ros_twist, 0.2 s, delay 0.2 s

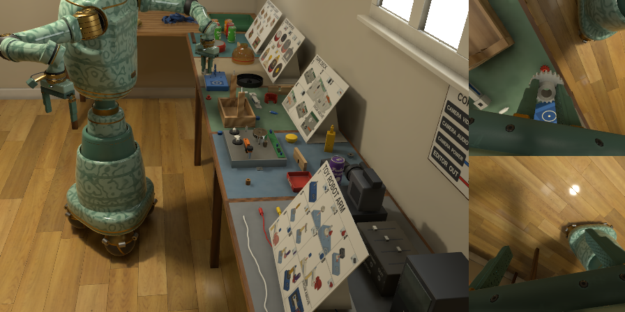R 127 -638 248, 1 1 -100, -94 35 0, 110. L 459 177 164, 0 1 -100, -92 39 0, 25. Base. Camera 932 -2044 982, -12 86 -50, 98 17 6

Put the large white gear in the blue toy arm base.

right_twist: {linear: {x: 0.000, y: 0.000, z: 0.000}, angular: {x: 0.00, y: 0.00, z: 0.00}}
right_gripper: {position: 0.110}
left_twist: {linear: {x: -0.019, y: 0.272, z: -0.005}, angular: {x: 0.00, y: 0.00, z: 0.68}}
left_gripper: {position: 0.019}
cmd_vel: {linear: {x: 0.000, y: 0.000}, angular: {z: 0.00}}
